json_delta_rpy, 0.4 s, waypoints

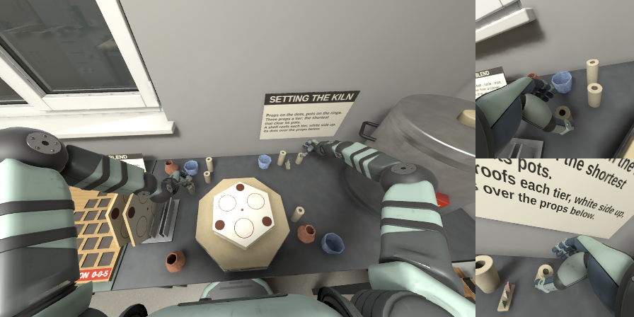R 688 -393 95, 25 43 -87, 86 -51 0, 62, tips 13 2 105, 18 76 105, 4 77 105, -10 77 102. L 538 187 96, 25 -43 -87, -87 -50 -1, 61, tips 12 -2 104, 18 -76 105, 3 -77 105, -10 -77 103. Base. Head -4 49. Camera 133 -7 698, 66 -5 -75, -7 -100 0

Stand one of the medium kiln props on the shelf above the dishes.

{"right": {"position": {"x": 0.1, "y": 1.5, "z": -4.8}, "grip": 0.75, "thumb": {"thumb_x": 0.0, "thumb_y": 1.4, "thumb_z": 0.0}, "index": {"index_x": 0.0, "index_y": -2.0, "index_z": 0.0}, "middle": {"middle_x": 0.0, "middle_y": -2.1, "middle_z": 0.0}, "ring": {"ring_x": 0.0, "ring_y": -1.6, "ring_z": 0.0}}, "left": {"position": {"x": 0.1, "y": 0.0, "z": 0.0}, "grip": 0.77, "thumb": {"thumb_x": 0.1, "thumb_y": 0.0, "thumb_z": 0.0}, "index": {"index_x": -0.1, "index_y": 0.0, "index_z": -0.1}, "middle": {"middle_x": 0.0, "middle_y": 0.6, "middle_z": 0.0}, "ring": {"ring_x": 0.0, "ring_y": 0.5, "ring_z": 0.0}}, "base": {"forward": 0.1, "left": 0.1, "turn_left": 0.0}}
